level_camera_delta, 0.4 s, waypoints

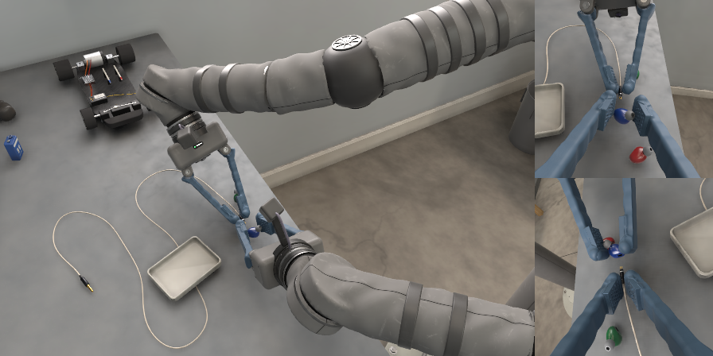R -36 684 537, 52 63 -57, -84 24 -49, 3. L -9 667 496, -38 50 78, 90 0 44, 21. Camera 711, 2 74 67, 100 -2 0

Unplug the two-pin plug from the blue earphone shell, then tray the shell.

R499502503503500504497 L500500500500500500491
